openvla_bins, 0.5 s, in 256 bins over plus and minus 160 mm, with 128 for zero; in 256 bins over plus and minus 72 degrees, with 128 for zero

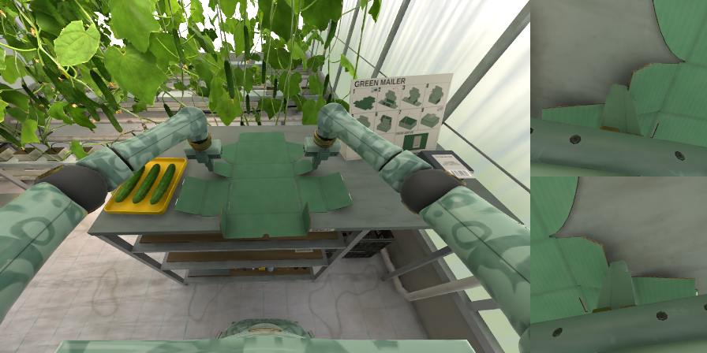R 187 -41 670, -1 61 79, 100 -1 2, 0. L -202 -33 663, 1 59 81, 100 -2 1, 0. Base. Head 0 49. Camera 512, 0 -66 -75

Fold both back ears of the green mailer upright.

69 119 116 128 123 132 0 186 117 117 128 133 124 0 128 128 128 128 128
